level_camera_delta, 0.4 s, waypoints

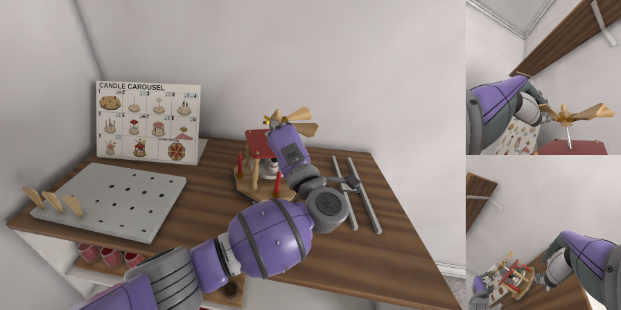R 504 295 184, -87 18 46, 47 -1 88, 15, tips 15 26 125, 15 68 126, 7 43 74, -10 41 66. L 115 265 457, -8 29 95, 44 87 -23, 3, tips 16 -36 125, 24 -55 126, 7 -54 126, -10 -42 57. Base. Head 9 36. Camera 1314, 0 59 81, 100 0 0

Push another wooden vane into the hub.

R500500500500500500499t500500500i500500500m500500500r500500499 L500500500500500500520t500510499i500487499m500487499r500501505
